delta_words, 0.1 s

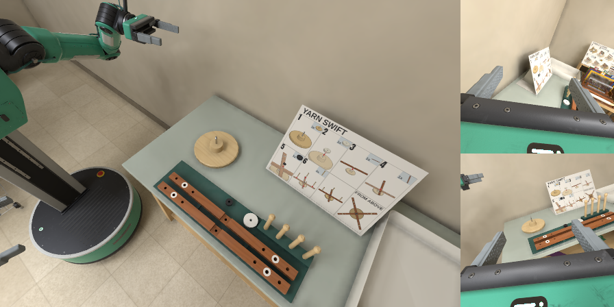R -437 455 130, 79 7 61, 61 6 -79, 110. L -195 351 716, 95 7 -30, -29 -13 -95, 110. Base. Camera 779, 3 82 58, 100 -4 0

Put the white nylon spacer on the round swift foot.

R right 0 tipaway 0 L right 0 tipaway 0 B535453551
